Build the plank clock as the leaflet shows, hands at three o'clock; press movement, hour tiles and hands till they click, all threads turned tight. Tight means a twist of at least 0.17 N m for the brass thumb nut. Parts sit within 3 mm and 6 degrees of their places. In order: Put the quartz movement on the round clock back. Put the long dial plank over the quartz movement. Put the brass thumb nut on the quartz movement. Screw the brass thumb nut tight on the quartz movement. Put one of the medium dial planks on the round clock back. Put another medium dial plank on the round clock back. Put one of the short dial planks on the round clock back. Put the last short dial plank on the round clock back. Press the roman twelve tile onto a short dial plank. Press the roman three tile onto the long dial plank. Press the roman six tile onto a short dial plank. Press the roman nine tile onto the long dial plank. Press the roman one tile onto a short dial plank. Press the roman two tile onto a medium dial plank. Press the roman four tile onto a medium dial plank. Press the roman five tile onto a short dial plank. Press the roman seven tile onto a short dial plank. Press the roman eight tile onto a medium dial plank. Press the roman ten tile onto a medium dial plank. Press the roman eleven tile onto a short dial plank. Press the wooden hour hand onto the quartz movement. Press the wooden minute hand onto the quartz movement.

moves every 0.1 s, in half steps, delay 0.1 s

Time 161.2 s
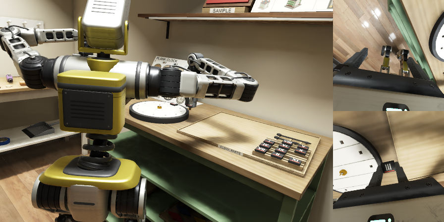C518 R533581528500600500573500432035e578546475 L413563525500600500600500500110e347519497

R433518542
R453532530
R477532514
R491524504
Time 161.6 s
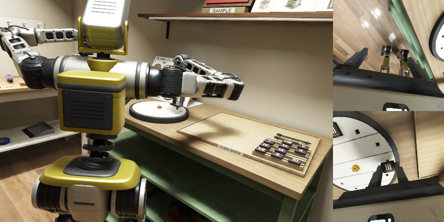C518 R522587534500600500573499432035e572549486 L413563525500600500600500500110e347519497

R498512502
R500504500
hold
hold
hold
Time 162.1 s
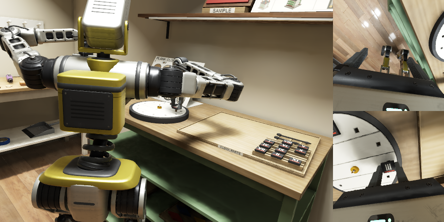C518 R522588534500600500573500432035e572550485 L413563525500600500600500500110e347519497

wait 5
R502510500
R502520500
R502528500
R500530500
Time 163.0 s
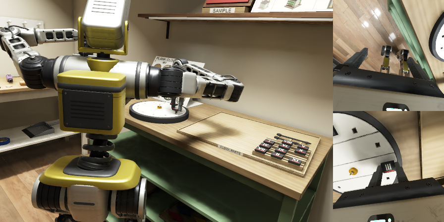C518 R522591534500600500573500432035e572551485 L413563525500600500600500500110e347519497

R500532500
R502538500
R500526500
R500530500
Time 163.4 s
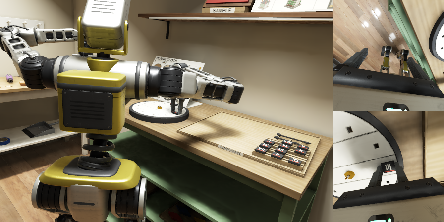C518 R522595534500600500573500432035e572552484 L413563524500600500600500500110e347519497

hold
hold
R500522500
R500514500
R500508500
